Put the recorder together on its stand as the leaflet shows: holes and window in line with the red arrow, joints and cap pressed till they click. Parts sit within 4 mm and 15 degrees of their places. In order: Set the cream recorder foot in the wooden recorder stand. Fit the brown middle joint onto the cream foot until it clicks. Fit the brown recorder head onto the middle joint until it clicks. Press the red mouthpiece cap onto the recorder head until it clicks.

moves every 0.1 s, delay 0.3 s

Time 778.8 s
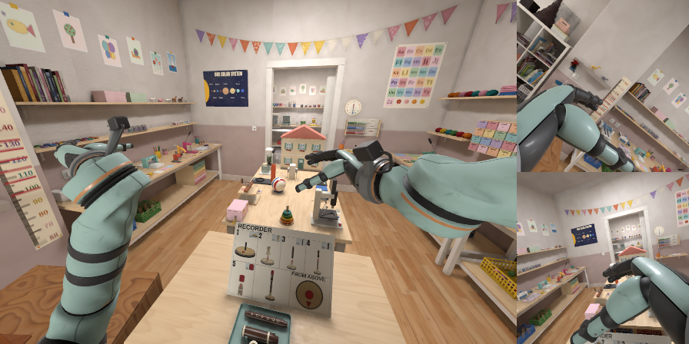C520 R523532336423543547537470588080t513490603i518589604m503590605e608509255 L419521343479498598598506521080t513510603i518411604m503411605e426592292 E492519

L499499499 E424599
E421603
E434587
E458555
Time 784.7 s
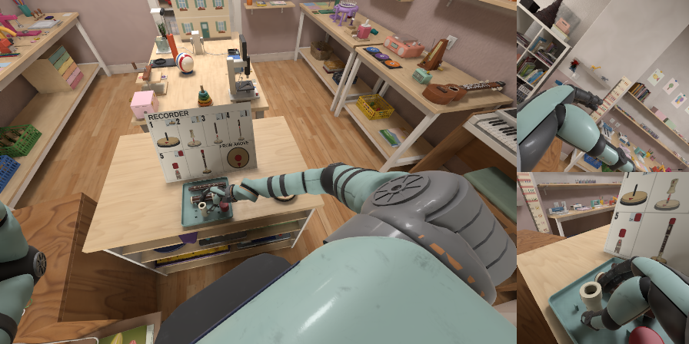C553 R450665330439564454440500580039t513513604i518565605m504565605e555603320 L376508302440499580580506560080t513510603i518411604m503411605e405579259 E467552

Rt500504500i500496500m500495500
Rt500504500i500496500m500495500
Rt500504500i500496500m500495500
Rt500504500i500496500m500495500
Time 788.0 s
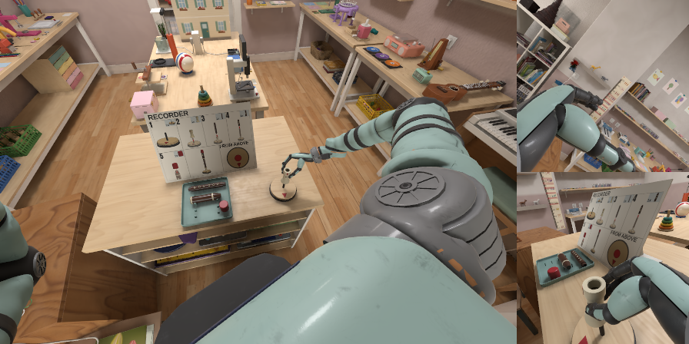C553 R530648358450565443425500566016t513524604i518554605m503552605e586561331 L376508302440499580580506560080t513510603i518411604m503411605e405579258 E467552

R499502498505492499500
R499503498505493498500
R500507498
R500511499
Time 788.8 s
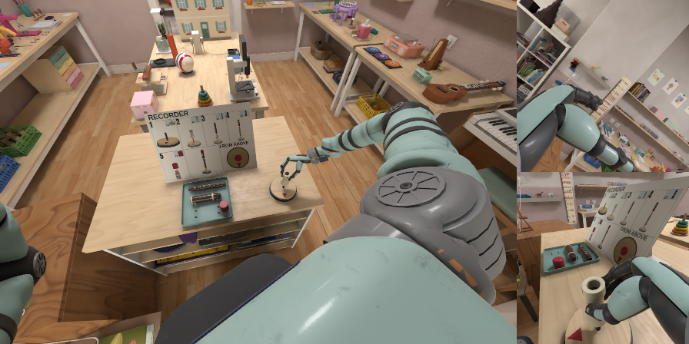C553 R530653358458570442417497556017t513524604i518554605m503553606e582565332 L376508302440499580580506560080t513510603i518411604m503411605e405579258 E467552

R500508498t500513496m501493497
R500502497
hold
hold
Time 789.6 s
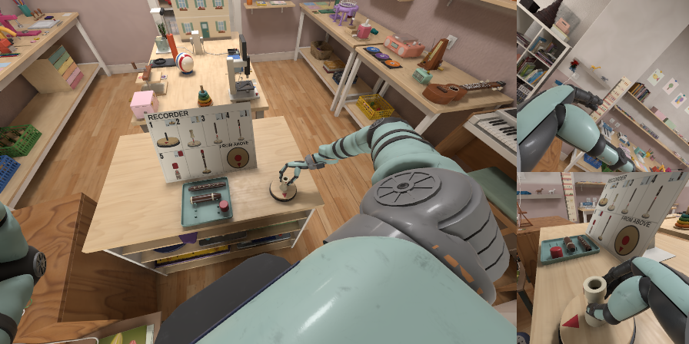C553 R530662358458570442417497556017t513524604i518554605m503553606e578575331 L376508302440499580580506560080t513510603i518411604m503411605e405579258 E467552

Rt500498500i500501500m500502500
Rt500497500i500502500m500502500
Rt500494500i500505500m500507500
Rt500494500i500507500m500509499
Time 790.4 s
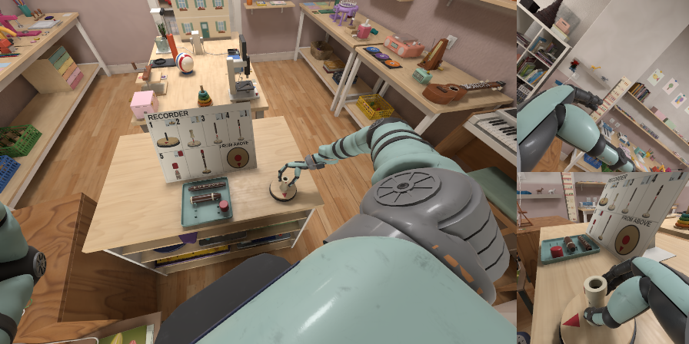C553 R530662358459570441417497556033t513517604i518563605m503563605e578575331 L376508302440499580580506560080t513510603i518411604m503411605e405579258 E467552

hold
R503489504
R507481509
R505485506e497488505
Re489491508
Re485493509
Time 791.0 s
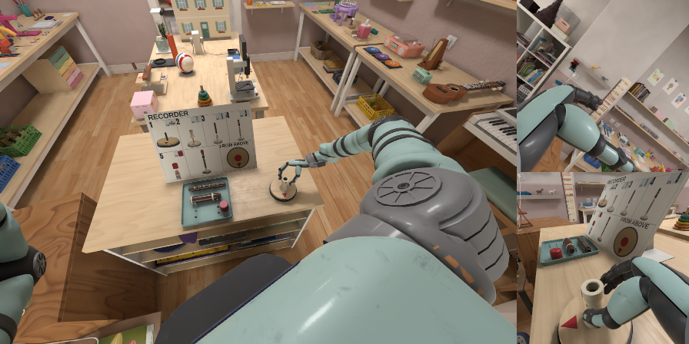C553 R531658360459570442417497556035t513516604i518563605m503563605e579572332 L376508302440499580580506560080t513510603i518411604m503411605e405579258 E467552

Re483495509
Re483495508
Re482496507
R500492502t500502500i500499500
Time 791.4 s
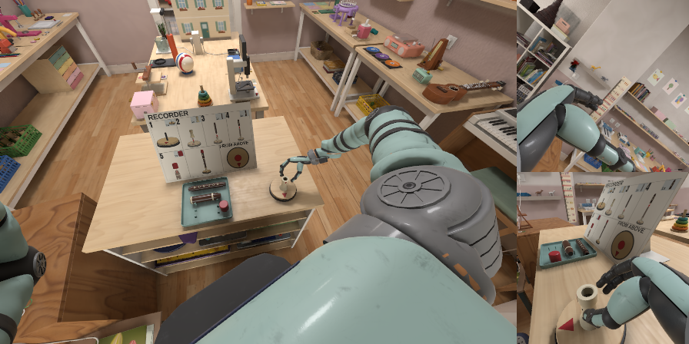C553 R531657361458570441417497556035t513516604i518563605m503563605e575569335 L376508302440499580580506560080t513510603i518411604m503411605e405579258 E467552

R500480508t500506499i500496499m500499500
R490474509500501500500t500501500i500499500m500500501e504481503
R468476505501502500500i500499500m500498500e498481506
R451482500502504500500
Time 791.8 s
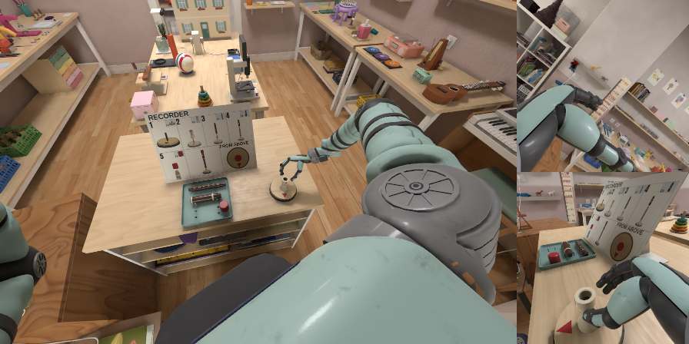C553 R531655362458570442417497556033t513517604i518563605m503563605e569566338 L376508302440499580580506560080t513510603i518411604m503411605e405579258 E467552

R444488496503509501500m500499500
R443493493505513501500
R443496492506515501500
R444498491506516501500
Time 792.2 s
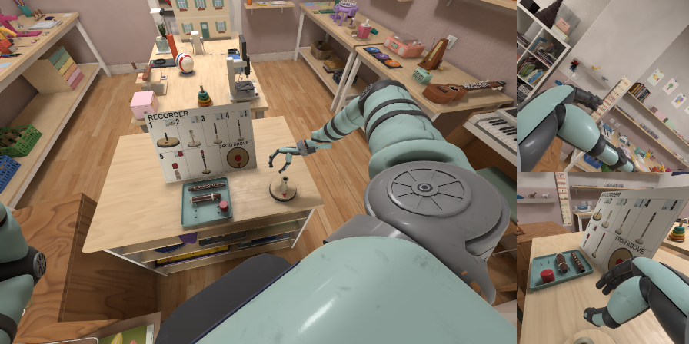C553 R513647364454571447422495562031t513518604i518561605m503562605e567556340 L376508302440499580580506560080t513510603i518411604m503411605e405579258 E467552

R446500491506516501500e500522497
R448501491506515501500e497529496
R450503490505514502500e481525500
R453505490505515502500e460511506
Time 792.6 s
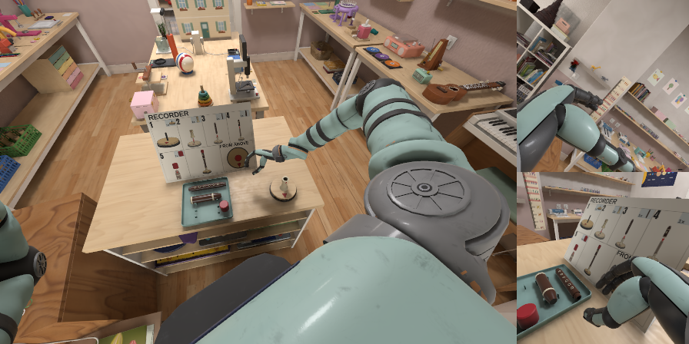C553 R488646362443574465438489578031t513517604i518561605m503562605e567559340 L376508302440498580580506560080t513510603i518411604m503411605e405579258 E467552

R451508492506517501500e446509506
R448512492507518499500e438514501
R451516492507518499500e436518494
R458518493507517500500e438520487
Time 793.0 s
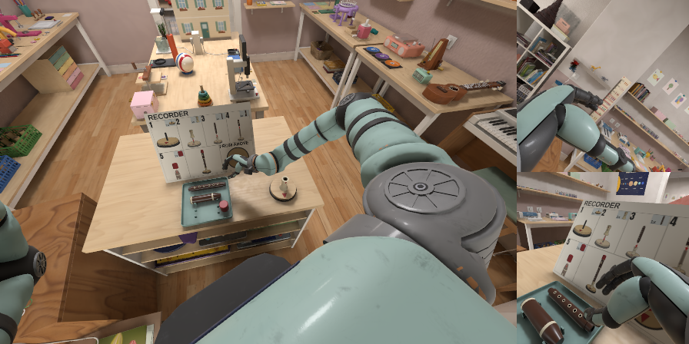C553 R468648359436574481454482587031t513517604i518561605m503562605e558565341 L376508302440499580580506560080t513510603i518411604m503411605e405579258 E467552

R470516495506513500500e451518484
R481514497504509500500e468517485
R491509498e484512490
R498503499501502500500e494506496
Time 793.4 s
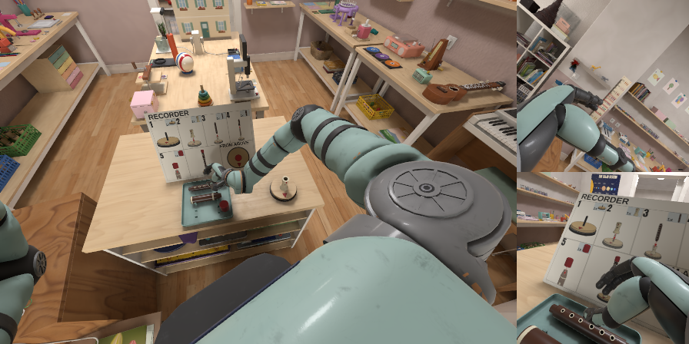C553 R449655356434575502475475594031t513517604i518561605m503562605e533572339 L376508302440499580580506560080t513510603i518411604m503411605e405578259 E467552

hold
hold
hold
hold
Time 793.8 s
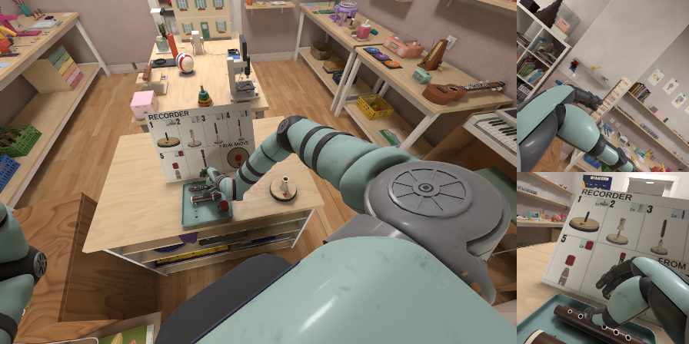C553 R445659356434575508481473594031t513517604i518561605m503562605e524576335 L376508302440499580580506560080t513510603i518411604m503411605e405579259 E467552

hold
R501499500
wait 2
R496508499
R490517500
R488522501
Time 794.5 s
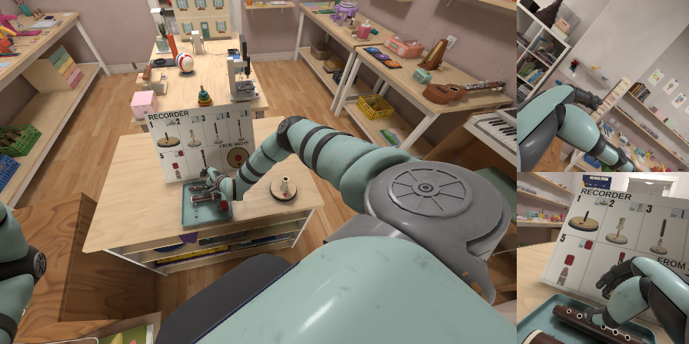C553 R445659356434575508481473594031t513517604i518561605m503562605e524577335 L376508302440499580580506560080t513510603i518411604m503411605e405579259 E467552

R489524500
R493520499
R498514499t500502500i500498500m500497500
R501507500t500504500i500496500m500495500
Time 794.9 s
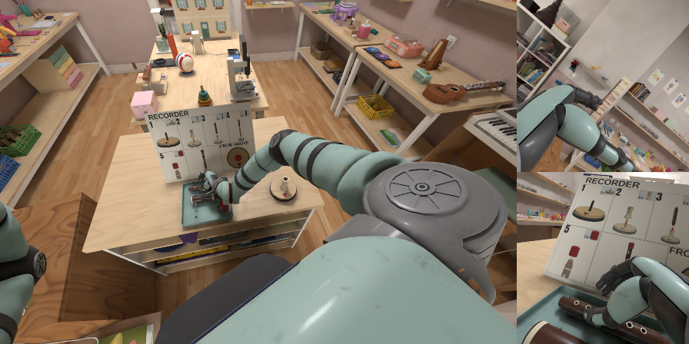C553 R440669357434575508481473594031t513517604i518561605m503562605e518586327 L376508302440499580580506560080t513510603i518411604m503411605e405579259 E467552

R501502499t500504500i500496500m500495500
Rt500504500i500496500m500495500
Rt500504500i500496500m500495500
Rt500504500i500496500m500495500
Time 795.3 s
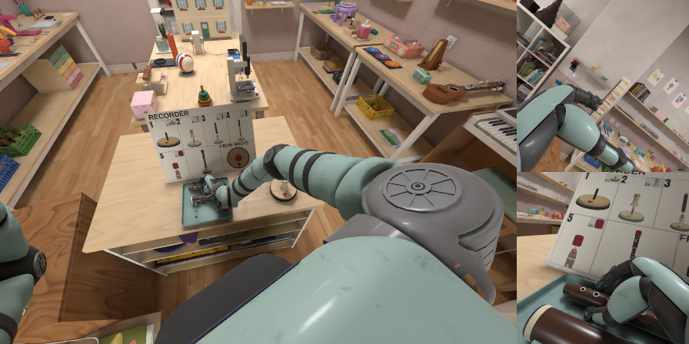C553 R439673357434575508481473594026t513520604i518559605m503558605e516590324 L376508302440499580580506560080t513510603i518411604m503411605e405579259 E467552

Rt500499500i500495500m500499500
Rt500504499i500498499m500498499
Rt501514496i499493497m500495497
R500496499t501518494i499491496m500494497
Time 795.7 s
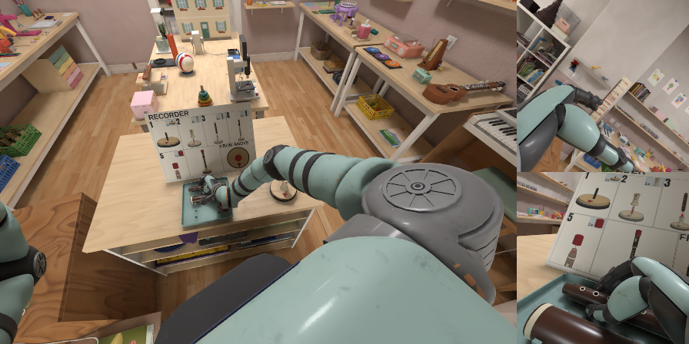C553 R439673357434575508481472594019t513522605i518554606m503554606e516590324 L376508302440499580580506560080t513510603i518411604m503411605e405579259 E467552

R500485499t501517495i499491497
R501473500499501500500m501494498
R506466500495504502500t501517495i500490497m501493498e509469522
R510464500489507505500t502519493i500489496e509464523
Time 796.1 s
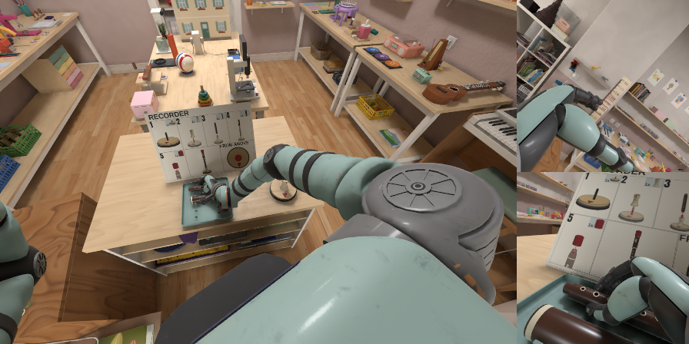C553 R439671357434575508481472594017t513524604i518553604m503554605e517588326 L376508302440499580580506560080t513510603i518411604m503411605e405579259 E467552

R514471500482512507500t502521492i499487496m500491497e513470519
R516481499476516509500t502522491m500491496e518481514
R516486499474518511500t502522492
R517488500475519511500i500486495
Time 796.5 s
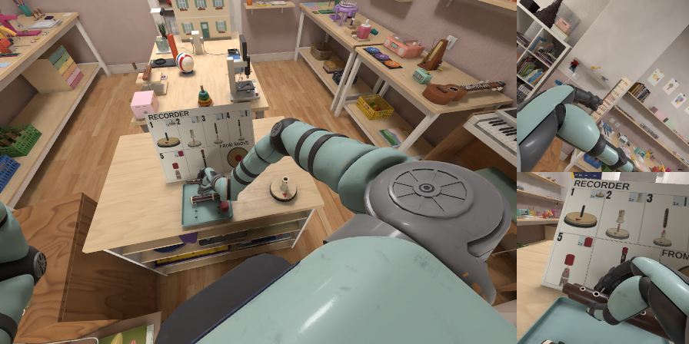C553 R443658357430572505493487599016t513525604i518553605m503554606e522574335 L376508302440499580580506560080t513510603i518411604m503411605e405579258 E467552

R519489499475519511500
R520490499475519510500
R520490499476520510500
R520490498476520511500
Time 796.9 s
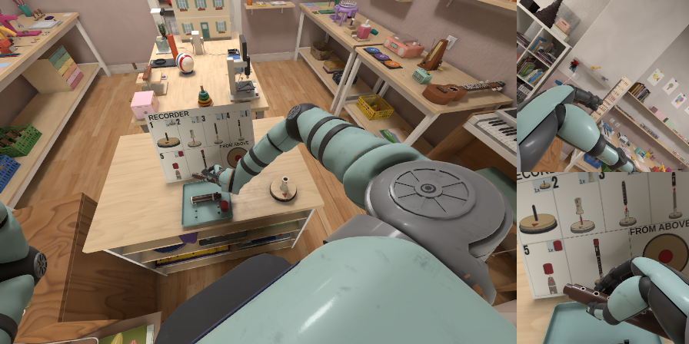C553 R449653357421562500518522596016t513525604i518553605m503554605e529571338 L376508302440498580580506560080t513510603i518411604m503411605e405579258 E467552

R520491497476521511500
R521492498477521510500
R521492498478521510500e528500500
R521492498478522511500e528501499
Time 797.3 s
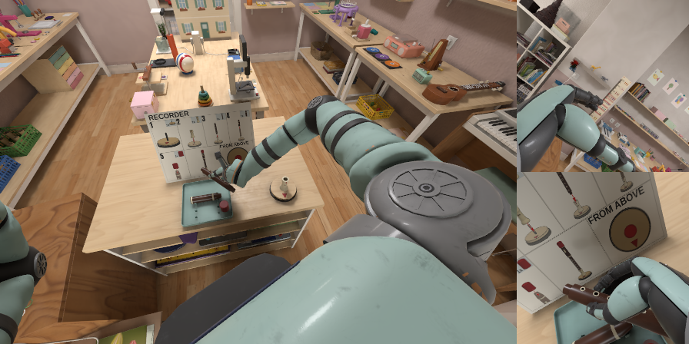C553 R458649357413549505537559572016t513525604i518553605m503554605e540567341 L376508302440498580580506560080t513510603i518411604m503411605e405579258 E467552

R522492498479522511500
R522492497479522511500
R522492497479523511500
R522492497479523511500
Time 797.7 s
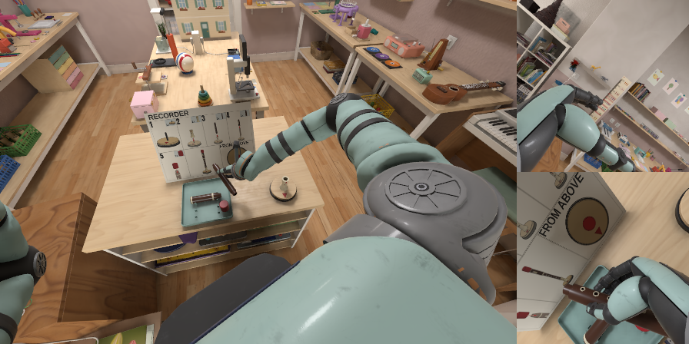C553 R467645357410539521544584533016t513525604i518553605m503554605e552566341 L376507302440499580580506560080t513510603i518411604m503411605e405578258 E467552

R522492497480523511500t501518493i499488496
R522492496480524511500t501520492i499487495
R522493496481524511500t501518494i499489496m501492497
R523493497481524511500t501516495i499490497m501493497
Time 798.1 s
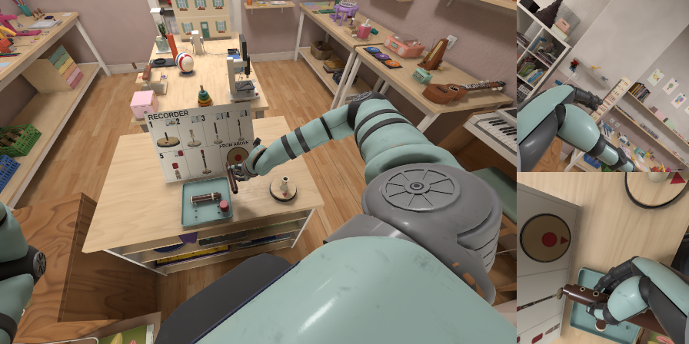C553 R477642356415534540532594489016t513525604i518553605m503554605e564564340 L376507302440499580580506560080t513510603i518411604m503411605e405578258 E467552

R523493497482524512500t501515495i499491497
R523493497482524512500t501516495
R523493497483525512500
R524493497483525512500t501515495
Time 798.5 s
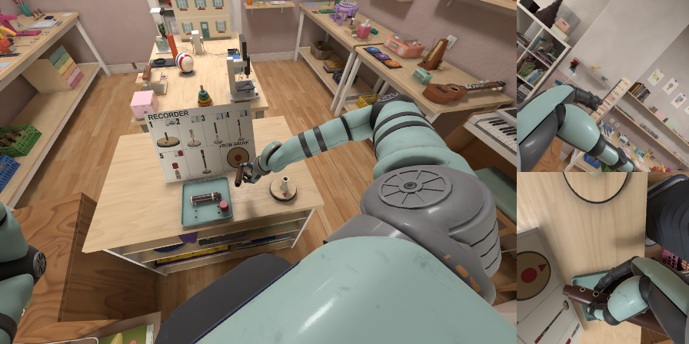C553 R487640356428536560506588454016t513524604i518553605m503554605e575563336 L376507302440498580580506560080t513510603i518411604m503411605e405578258 E467552

R524494497484525513500
R525494498484525514500
R525494498485525514500t501518494i500490496
R526495498486526514500t500515495i500491497
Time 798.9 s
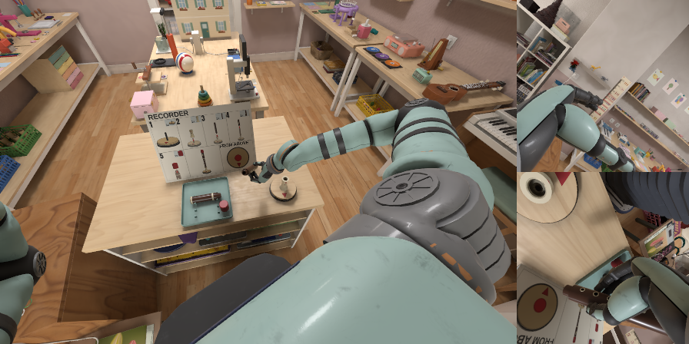C553 R499637356447543574469571437016t513524604i517553605m503554605e587562330 L376507302440498580580506560080t513510603i518411604m503411605e405578258 E467552

R526496498486526515500t501518494i500490497
R526496498487526516500t501520493i499488496m500492496
R527498498488526517500t502522492i499487495m500491496e525521461
R527500498490525517500e524526456
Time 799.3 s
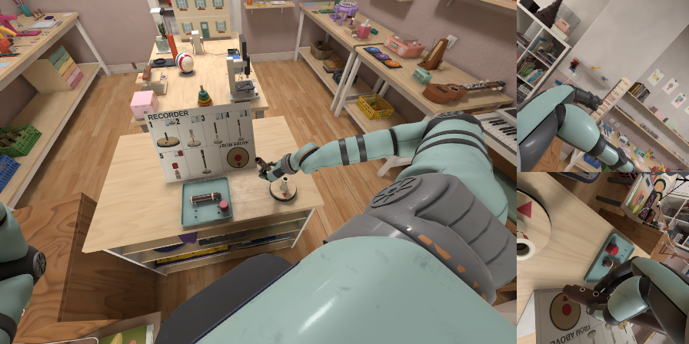C553 R512636356470553579428542445016t513524604i518553605m503554605e601564318 L376507302440498580580506560080t513510603i518411604m503411605e405578258 E467552

R525502499491523516500e518528456
R521504499493520515500e512529459
R515506500496514511500
R509509499498508507500
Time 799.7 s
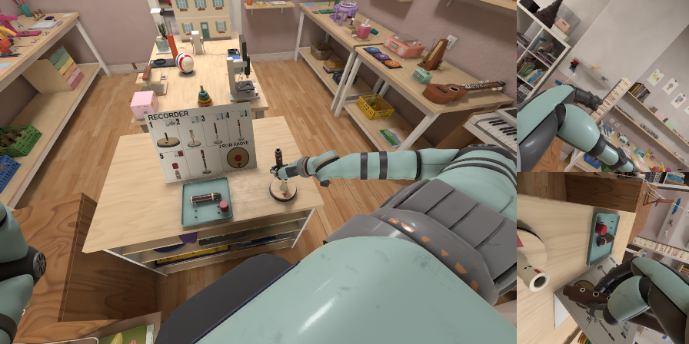C553 R524637356485562577405512472016t512525604i518553605m503554605e611573301 L376508302440498580580506560080t513510603i518411604m503411605e404579259 E467552

R504505499t502519493i500489496m501492497
Rt501515496i500492498m501493498
hold
Rt501515495
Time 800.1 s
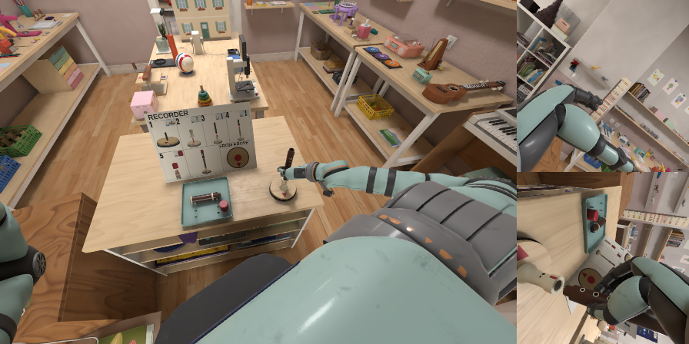C553 R529640356488564576401500485016t512524604i518553605m503554605e613580292 L376507302440499580580506560080t513510603i518411604m503411605e404579259 E467552

hold
hold
hold
R499498498
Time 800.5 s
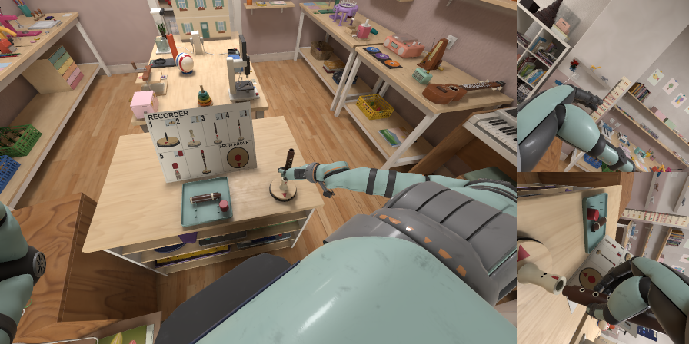C553 R529640356489564576401500485016t512524604i518553605m503554606e613580292 L376508302440499580580506560080t513510603i518411604m503411605e404579259 E467552

hold
hold
hold
R500502498498500502500
R500504498497499503500
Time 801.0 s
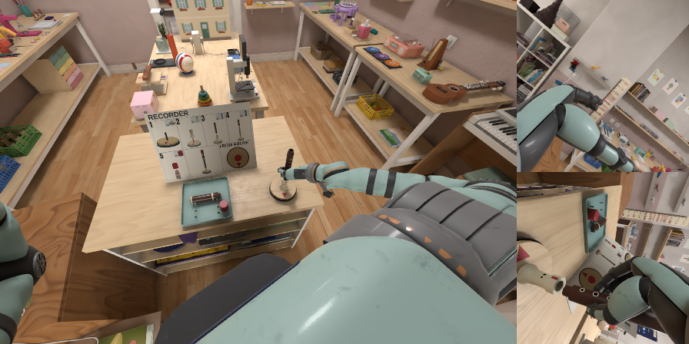C553 R529640356489564576401500485016t512524604i518553605m503554606e613580292 L376508302440499580580506560080t513510603i518411604m503411605e404579259 E467552

R500505498498499502500
R500504498
R500502498
hold
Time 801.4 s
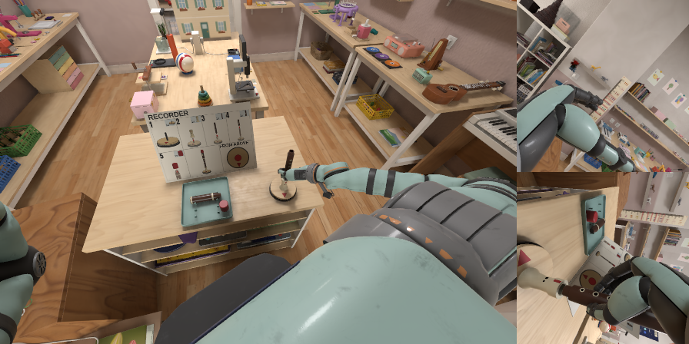C553 R529641356486566574401497484016t512524604i518553605m503554606e612580292 L376507302440499580580506560080t513510603i518411604m503411605e404579259 E467552

hold
R500499499499500500500t502518494i499490496m501492496
R500500499497500499500t502519493i499489496m501491496
R500500499497500499500t503521493i499487496m500490496
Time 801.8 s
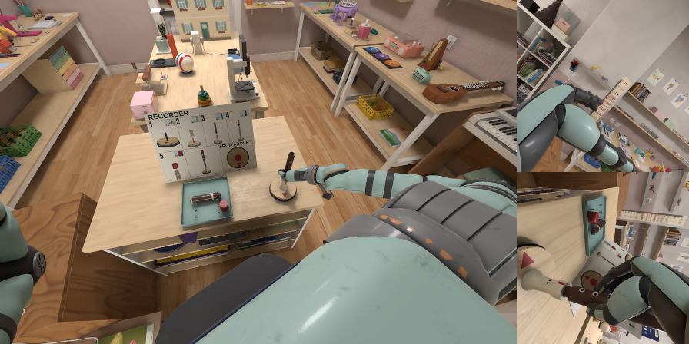C553 R529643355486566574401497484016t512524604i518553605m503554606e612580292 L376507302440499580580506560080t513510603i518411604m503411605e404579259 E467552

R500501500497500500500i499488496
R500503500498500501500t503523492i499487495
R500505500499500502500t503526490i499485494m501489496
R501507500499500502500t504528488i499484493m501488495
